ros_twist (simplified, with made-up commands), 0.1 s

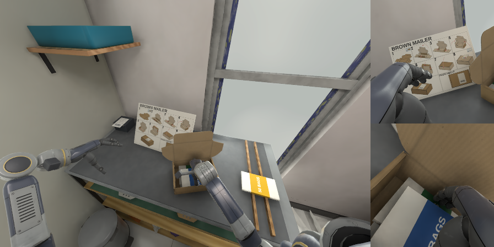R 471 -96 871, 0 0 -100, 100 1 0, 96, tips 15 -13 121, 21 108 122, 4 109 123, -12 109 121, -28 106 101. L 472 262 1079, 10 -52 -85, -89 34 -31, 96, tips 15 12 123, 21 -106 124, 4 -106 125, -12 -107 121, -28 -105 102. Base. Camera 118 -8 1510, 78 -9 -62, -11 -99 0

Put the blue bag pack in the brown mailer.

right_twist: {linear: {x: 0.000, y: 0.000, z: 0.000}, angular: {x: 0.00, y: 0.00, z: 0.00}}
right_gripper: {position: 0.071}
right_thumb: {thumb_x: 0.000, thumb_y: 0.037, thumb_z: 0.000}
right_index: {index_x: 0.000, index_y: -0.017, index_z: 0.003}
right_middle: {middle_x: 0.000, middle_y: -0.016, middle_z: 0.006}
right_ring: {ring_x: 0.000, ring_y: 0.000, ring_z: 0.000}
right_little: {little_x: 0.000, little_y: 0.000, little_z: 0.000}
left_twist: {linear: {x: 0.000, y: 0.000, z: 0.000}, angular: {x: 0.00, y: 0.00, z: 0.00}}
left_gripper: {position: 0.096}
left_thumb: {thumb_x: 0.000, thumb_y: 0.000, thumb_z: 0.000}
left_index: {index_x: 0.000, index_y: 0.000, index_z: 0.000}
left_middle: {middle_x: 0.000, middle_y: 0.000, middle_z: 0.000}
left_ring: {ring_x: 0.000, ring_y: 0.000, ring_z: 0.000}
left_little: {little_x: 0.000, little_y: 0.000, little_z: 0.000}
cmd_vel: {linear: {x: 0.000, y: 0.000}, angular: {z: 0.00}}
